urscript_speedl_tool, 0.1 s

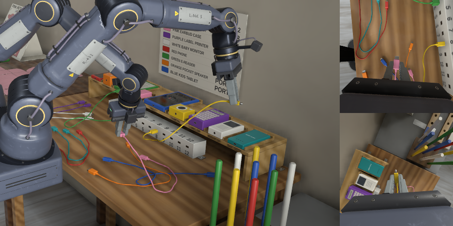R 204 413 1225, 24 97 -9, -34 0 -94, 11. L -126 598 1384, -18 93 33, 87 0 49, 16. Base. Camera 696, 2 35 94, 100 -5 0

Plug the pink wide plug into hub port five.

speedl(in_tool([0.000, 0.000, 0.000, 0.00, 0.00, 0.00]), a=5) # right
rq_move(255) # right
speedl(in_tool([0.232, -0.049, 0.060, -0.45, 0.06, 1.21]), a=5) # left
rq_move(255) # left
set_base([0.000, 0.000, 0.00])
